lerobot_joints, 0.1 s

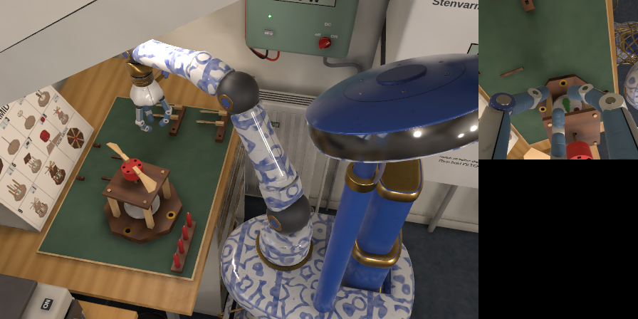R joints 36 26 11 75 -4 85 -156, 483 -225 1021, -8 6 -100, -64 76 10, 29, tips 0 -22 147, 20 11 147, -20 12 147. Torso joints 448. Base. Camera 52 721 2062, 12 -63 -77, -98 -19 0
{"j1.pos": 36.0, "j2.pos": 26.0, "j3.pos": 11.0, "j4.pos": 75.1, "j5.pos": -3.6, "j6.pos": 84.8, "j7.pos": -155.7, "grip.pos": 20, "thumb_x.pos": 0.0, "thumb_y.pos": -22.2, "thumb_z.pos": 146.8, "index_x.pos": 19.5, "index_y.pos": 11.0, "index_z.pos": 146.8, "middle_x.pos": -19.8, "middle_y.pos": 11.6, "middle_z.pos": 146.8, "t1.pos": 447.6, "forward.pos": 0.0, "left.pos": 0.0, "turn_left.pos": 0.0}

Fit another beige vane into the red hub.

{"j1.pos": 39.6, "j2.pos": 31.9, "j3.pos": 9.2, "j4.pos": 70.4, "j5.pos": -4.7, "j6.pos": 82.9, "j7.pos": -159.1, "grip.pos": 21, "thumb_x.pos": 0.0, "thumb_y.pos": -22.2, "thumb_z.pos": 146.9, "index_x.pos": 19.3, "index_y.pos": 10.8, "index_z.pos": 146.7, "middle_x.pos": -19.9, "middle_y.pos": 11.7, "middle_z.pos": 146.8, "t1.pos": 447.6, "forward.pos": 0.2, "left.pos": -0.2, "turn_left.pos": 0.0}
